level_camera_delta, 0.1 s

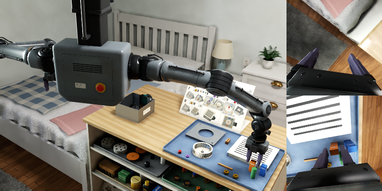R 557 939 1214, 0 100 0, 80 0 -60, 40. L -541 822 1752, 0 100 1, 98 0 -21, 94. Base. Camera 1004, 1 44 90, 100 -2 0

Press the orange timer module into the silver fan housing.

R500508500500500500500 L500500500 B500500500
